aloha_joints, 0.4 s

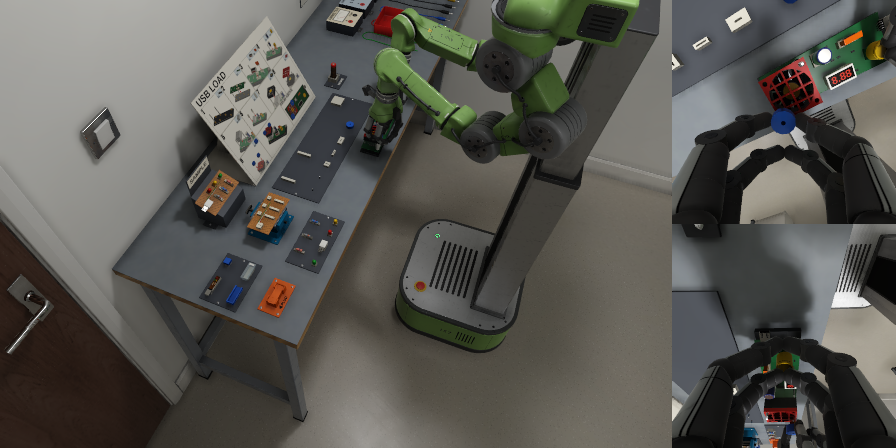R joints -6 -33 56 84 155 129 -34, 387 -74 904, 1 35 -94, -100 1 -1, 0, tips 18 -7 146, 18 6 146, -18 6 145, -18 -7 145. L joints -23 -50 85 69 132 132 -145, 360 81 932, 0 0 -100, -49 -87 0, 19, tips 18 17 146, 18 -19 147, -18 -6 143, -18 8 143. Torso joints 780. Base. Camera 87 1127 1997, 22 -54 -81, -93 -37 -1
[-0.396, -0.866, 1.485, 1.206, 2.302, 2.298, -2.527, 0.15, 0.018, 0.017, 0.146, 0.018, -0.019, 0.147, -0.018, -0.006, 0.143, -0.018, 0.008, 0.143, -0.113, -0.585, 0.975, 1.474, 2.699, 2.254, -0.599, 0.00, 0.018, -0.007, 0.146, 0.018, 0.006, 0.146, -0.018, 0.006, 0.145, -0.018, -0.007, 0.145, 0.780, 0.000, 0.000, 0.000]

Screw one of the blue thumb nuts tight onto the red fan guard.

[-0.426, -0.795, 1.397, 1.260, 2.247, 2.375, -2.048, 0.21, 0.018, 0.021, 0.146, 0.018, -0.023, 0.147, -0.018, -0.012, 0.143, -0.018, 0.014, 0.144, -0.121, -0.579, 0.964, 1.464, 2.694, 2.242, -0.589, 0.00, 0.018, -0.004, 0.145, 0.018, 0.003, 0.145, -0.018, 0.002, 0.144, -0.018, -0.004, 0.144, 0.780, 0.000, 0.000, 0.000]
